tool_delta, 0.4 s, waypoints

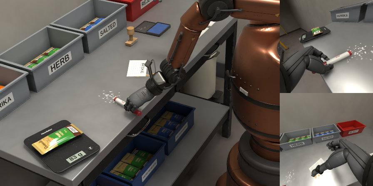R 17 681 1646, -63 67 -39, -35 20 91, 81, tips 13 -10 103, 18 89 104, 3 90 105, -11 90 102. L -96 961 1344, -38 83 40, 73 0 69, 4, tips 13 -27 104, 13 -51 105, 5 -37 57, -8 -34 51. Camera 974, -3 56 83, 100 6 0

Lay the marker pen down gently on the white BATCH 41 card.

R500500500 L509500487500500500496t501488496i502513495m500500497r500499497
